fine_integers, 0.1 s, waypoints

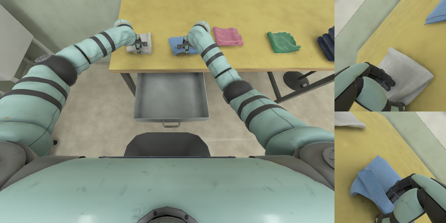R 678 -107 814, 4 1 -100, 99 11 4, 32, tips 12 15 105, 18 59 105, 4 59 105. L 688 164 814, 5 0 -100, -100 0 -5, 34, tips 13 -15 105, 18 -61 106, 3 -62 105. Base. Head 0 63. Camera 127 1 1323, 32 0 -95, 0 -100 0
67832,-10665,81359,20758,23176,521,3150,1233,1511,10480,1786,5937,10531,355,5905,10485,68784,16435,81397,-21949,21973,-458,3403,1290,-1496,10470,1756,-6143,10563,300,-6176,10502,0,0,0,-10,11004

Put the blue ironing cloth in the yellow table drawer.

68432,-10666,81159,20725,23102,728,1065,1250,2728,10492,1795,4882,10561,363,4949,10541,69384,16435,81197,-21920,21924,-534,1438,1301,-2436,10470,1757,-4870,10576,300,-5142,10510,34,78,1,-18,10986
